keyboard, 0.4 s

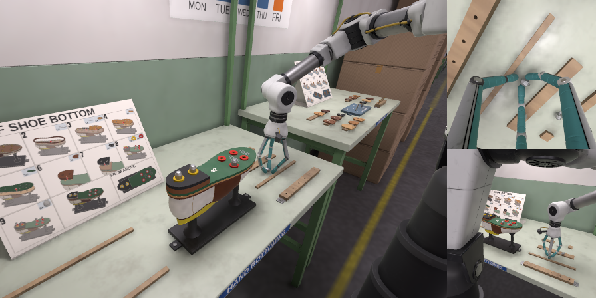R 203 470 769, 0 100 0, -81 0 59, 18, tips 0 -14 200, 14 8 200, -14 8 199. Base. Camera 482, 2 45 89, 100 -5 0

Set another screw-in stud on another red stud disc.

> a1 r6 x18 thumb 0 3 -2 index -5 -3 -2 middle 3 -2 -2
